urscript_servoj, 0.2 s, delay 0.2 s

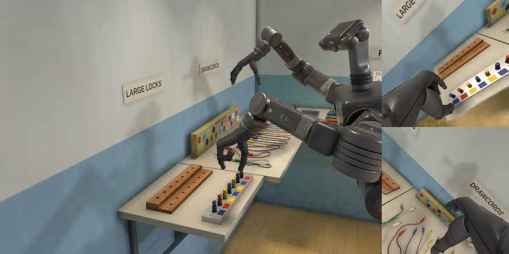R joints 118 60 -64 106 -97 102 -137, 480 -293 325, 0 0 -100, 100 0 0, 96, tips 15 -12 123, 21 106 124, 4 106 125, -13 107 122, -28 104 102. L joints 138 78 -113 128 80 -69 43, 443 293 162, 0 0 -100, -99 16 0, 24, tips 15 -20 124, 15 -74 125, 6 -44 74, -10 -40 66, -21 -39 59. Torso joints 178. Base. Camera 266 1295 583, 28 -92 -28, -96 -28 -4
servoj([2.0572, 1.0418, -1.1089, 1.8487, -1.6855, 1.7803, -2.3853]) # right
rq_move(0) # right
set_thumb([0.015, -0.012, 0.123]) # right
set_index([0.021, 0.106, 0.124]) # right
set_middle([0.004, 0.106, 0.125]) # right
set_ring([-0.013, 0.107, 0.122]) # right
set_little([-0.028, 0.104, 0.102]) # right
servoj([2.4028, 1.3595, -1.9640, 2.2323, 1.4028, -1.2012, 0.7540]) # left
rq_move(191) # left
set_thumb([0.015, -0.020, 0.124]) # left
set_index([0.015, -0.074, 0.125]) # left
set_middle([0.006, -0.044, 0.074]) # left
set_ring([-0.010, -0.040, 0.066]) # left
set_little([-0.021, -0.039, 0.059]) # left
set_torso([0.178])
set_base([0.000, 0.000, 0.0000])

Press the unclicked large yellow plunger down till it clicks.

halt
